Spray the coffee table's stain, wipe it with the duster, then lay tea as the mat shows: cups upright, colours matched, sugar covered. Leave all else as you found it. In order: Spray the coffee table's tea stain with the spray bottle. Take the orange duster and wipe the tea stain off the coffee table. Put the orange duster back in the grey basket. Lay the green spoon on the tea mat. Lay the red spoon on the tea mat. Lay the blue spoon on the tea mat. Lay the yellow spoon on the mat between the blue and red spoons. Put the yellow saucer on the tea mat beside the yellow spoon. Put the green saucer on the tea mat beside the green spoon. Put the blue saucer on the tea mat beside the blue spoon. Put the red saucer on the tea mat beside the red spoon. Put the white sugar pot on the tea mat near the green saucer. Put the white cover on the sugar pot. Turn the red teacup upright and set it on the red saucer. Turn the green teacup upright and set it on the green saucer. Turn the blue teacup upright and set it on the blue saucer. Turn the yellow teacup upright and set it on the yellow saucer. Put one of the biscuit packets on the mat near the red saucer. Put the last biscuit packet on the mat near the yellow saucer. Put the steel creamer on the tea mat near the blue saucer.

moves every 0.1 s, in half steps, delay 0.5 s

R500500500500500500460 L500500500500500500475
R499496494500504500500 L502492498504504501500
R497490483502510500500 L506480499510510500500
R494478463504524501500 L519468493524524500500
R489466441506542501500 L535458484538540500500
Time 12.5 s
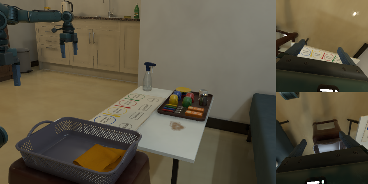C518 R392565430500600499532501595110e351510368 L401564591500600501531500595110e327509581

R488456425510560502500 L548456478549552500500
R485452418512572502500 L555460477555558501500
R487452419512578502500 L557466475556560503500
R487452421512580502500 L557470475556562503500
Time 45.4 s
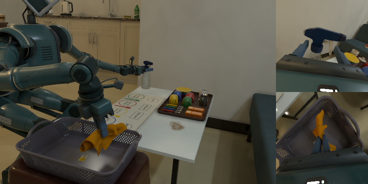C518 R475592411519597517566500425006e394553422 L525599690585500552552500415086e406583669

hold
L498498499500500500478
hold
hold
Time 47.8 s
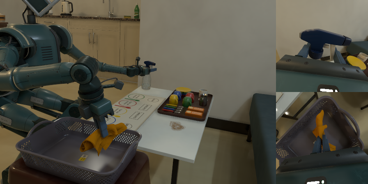C518 R475592411519597517566500425006e394553422 L531597685574500568567506426066e417588659

hold
hold
L499500502
L496500505
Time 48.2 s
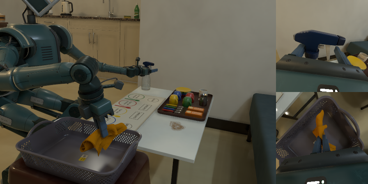C518 R475592411520597517566500425006e394553422 L531598685574500568567506426088e417588659

L495500507
L496502505
L497502503
hold
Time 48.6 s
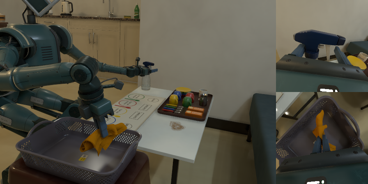C518 R475592411519597517566500425006e394553422 L531598685574500568567506426088e417588659

hold
hold
hold
R502490501501506498500 L490502492
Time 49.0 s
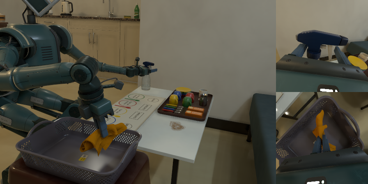C518 R475592411520597517566500425006e394553422 L531598686574500568567506426088e416588660

R503478503502514494500 L477502481
R507464509502528490500 L460502464
R512460515502538488500 L444500448
R512458519503544486500 L426492439
R512462519503546486500 L414478437
R512464519503546486500 L416468449500500500500
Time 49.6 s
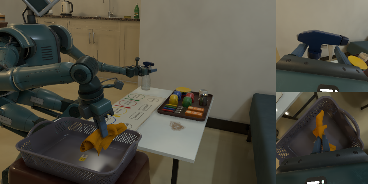C518 R475591411520596517565500424006e394553422 L530598685574500567567506426088e416588660

R512466519504546484500 L426468463e463472533
R512468519504546484500 L450474480
R512468519503546486500 L469482487
R512468521505546487500 L487492495
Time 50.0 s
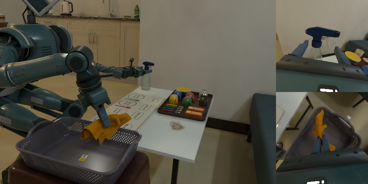C518 R477583414532594512544496410006e389552420 L518598676574500567567506426088e407589664

R511466523503546486500
R512464526503546486500 L500500500
R512466526503544486500
R510472520502532488500
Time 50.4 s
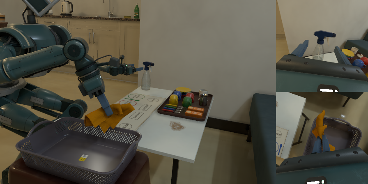C518 R479577417543590502516495401006e384551419 L504592667574500567567506426088e399584670

R507480515503522492500
R504490508
R501498503500504500500
R500500500
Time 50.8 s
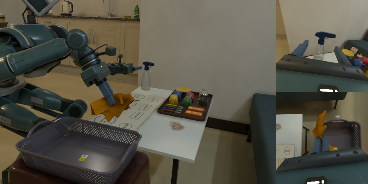C518 R482569423551585486478497403006e386550419 L501590666574500567567505426088e398584671

hold
hold
hold
B501504503
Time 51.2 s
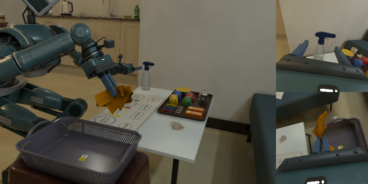C518 R483564426553582479461501408006e389550420 L501590666574500567567505426088e398584671

B503510509
B506518515
B508524521
B510529525
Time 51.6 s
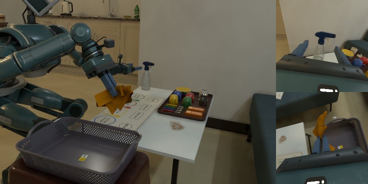C518 R483564426553582478461500408006e389550420 L501590666574500567567505426088e398584671

B510533528
B511534529
B510533528
B510529526
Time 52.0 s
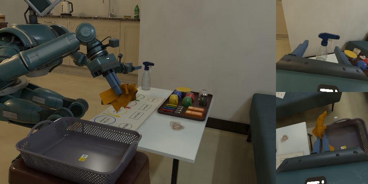C518 R487564431553582479463501407006e394550424 L500590671573500569569505427088e397584675

B508525522
B506519517
B504512511
B502506505
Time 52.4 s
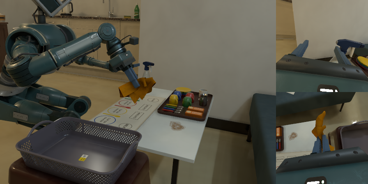C518 R503564456555582483471500404006e410550440 L496590697567500575575505434088e393584690

B503505504
B506511510
B510519518
B514526524
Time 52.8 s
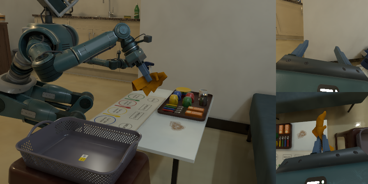C518 R514564476556582487477500403006e422550454 L491591716562500579579505439088e389584703

B517531528
B518533530
B517534531
B516531528
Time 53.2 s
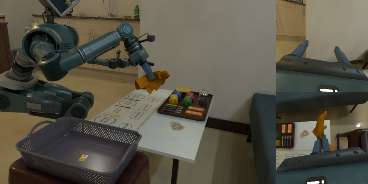C518 R518564482556582489479501402006e426550458 L490590721560500580580505440088e388584706

B514527524
B511520518
B506512512
hold
